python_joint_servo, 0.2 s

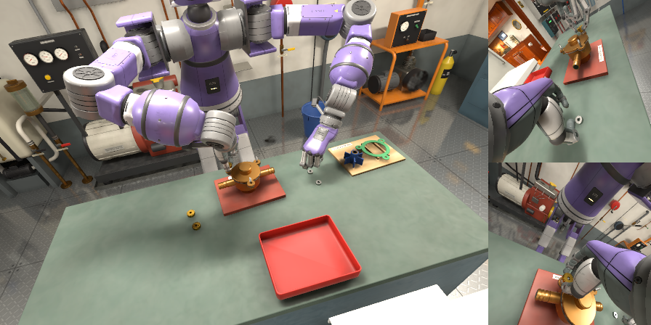R joints 118 24 -110 93 -51 79 73, 385 -41 113, 0 0 -100, -96 26 0, 16, tips 15 31 124, 24 62 126, 6 62 126, -10 43 56. L joints 115 72 -121 114 96 -27 -30, 417 226 40, 0 0 -100, -50 87 0, 15, tips 17 -26 107, 17 -68 108, 6 -43 74, -10 -40 66. Torso joints 433. Base. Camera 952 -94 607, -74 14 -66, 28 95 -12
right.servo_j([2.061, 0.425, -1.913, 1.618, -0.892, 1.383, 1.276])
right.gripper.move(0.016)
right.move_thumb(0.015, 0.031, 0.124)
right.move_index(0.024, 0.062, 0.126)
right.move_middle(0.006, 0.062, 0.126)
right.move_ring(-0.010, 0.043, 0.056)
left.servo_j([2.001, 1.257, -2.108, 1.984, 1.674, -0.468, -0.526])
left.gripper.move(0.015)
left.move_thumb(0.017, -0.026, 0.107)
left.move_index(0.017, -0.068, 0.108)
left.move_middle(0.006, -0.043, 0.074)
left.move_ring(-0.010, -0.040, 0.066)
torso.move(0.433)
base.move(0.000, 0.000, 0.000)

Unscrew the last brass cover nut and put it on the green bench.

right.servo_j([2.076, 0.291, -1.931, 1.564, -0.969, 1.582, 0.954])
right.gripper.move(0.001)
right.move_thumb(0.015, 0.044, 0.120)
right.move_index(0.022, 0.053, 0.123)
right.move_middle(0.006, 0.054, 0.123)
left.servo_j([2.002, 1.257, -2.107, 1.985, 1.673, -0.468, -0.524])
left.move_index(0.017, -0.069, 0.107)
left.move_ring(-0.010, -0.040, 0.065)
